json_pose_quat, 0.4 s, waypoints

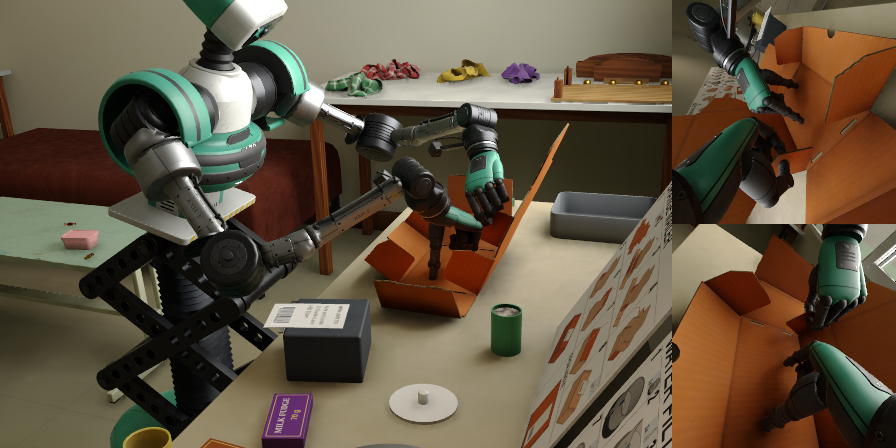R 566 -10 756, 1 1 -100, 47 88 1, 57, tips 14 -3 126, 16 92 127, 6 45 63, -10 43 56, -22 42 51. L 618 104 798, 41 -3 -91, 4 100 -1, 0, tips 17 -37 106, 20 -51 108, 6 -45 63, -10 -41 57, -21 -41 52. Base. Camera 911 -1264 1311, -39 86 -34, 92 40 -6
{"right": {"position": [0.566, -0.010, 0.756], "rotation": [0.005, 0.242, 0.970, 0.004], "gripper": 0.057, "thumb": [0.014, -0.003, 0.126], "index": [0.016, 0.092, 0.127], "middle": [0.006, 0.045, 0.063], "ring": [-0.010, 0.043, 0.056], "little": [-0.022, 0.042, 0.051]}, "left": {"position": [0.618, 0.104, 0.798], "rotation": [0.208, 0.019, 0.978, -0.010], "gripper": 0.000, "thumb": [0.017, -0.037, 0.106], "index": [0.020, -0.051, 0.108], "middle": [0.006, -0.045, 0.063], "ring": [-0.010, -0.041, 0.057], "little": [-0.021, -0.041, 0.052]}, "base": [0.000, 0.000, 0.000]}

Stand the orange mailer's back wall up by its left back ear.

{"right": {"position": [0.566, -0.012, 0.746], "rotation": [0.001, 0.244, 0.970, 0.000], "gripper": 0.042, "thumb": [0.015, 0.005, 0.127], "index": [0.015, 0.089, 0.128], "ring": [-0.010, 0.042, 0.056], "little": [-0.021, 0.041, 0.051]}, "left": {"position": [0.602, 0.105, 0.781], "rotation": [0.239, 0.025, 0.971, -0.011], "thumb": [0.019, -0.046, 0.102], "index": [0.021, -0.042, 0.102], "middle": [0.006, -0.045, 0.062], "ring": [-0.011, -0.043, 0.056]}}
